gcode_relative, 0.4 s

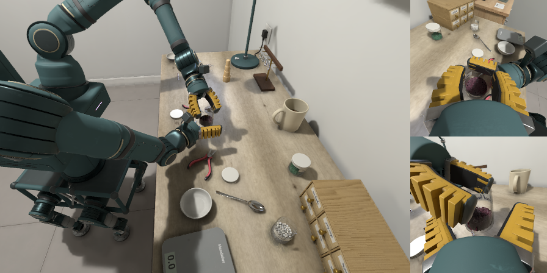R 621 22 89, 59 81 -3, 81 -59 0, 87. L 621 18 130, 44 -77 -47, -87 -50 0, 46. Camera 664 -483 565, -6 67 -74, 99 10 1

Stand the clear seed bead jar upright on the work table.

T1 G91 G1 X0.0 Y0.0 Z0.0 A0.0 B0.0 C0.0 S87.2
T2 G91 G1 X1.7 Y1.6 Z-0.1 A0.0 B0.0 C0.0 S40.2
